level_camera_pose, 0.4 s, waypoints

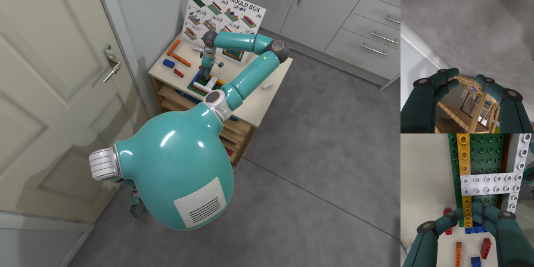R 55 1021 800, -4 100 -5, -50 -6 -86, 12, tips 0 -14 144, 12 15 146, -12 15 145. L -354 1594 133, 6 66 -75, 78 43 45, 30, tips 0 24 146, 12 -23 147, -12 -23 147. Base. Camera 1828, 2 91 40, 100 -2 0
R514755450496600495450494414012t500500500i500500500m500500500 L411899283506566425578543545030t500500500i500500500m500500500 B500500500

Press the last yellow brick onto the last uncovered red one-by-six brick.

R513751451497600495450494414024t500490501i500509500m500509500 L411898283506566425578543544030t500500499
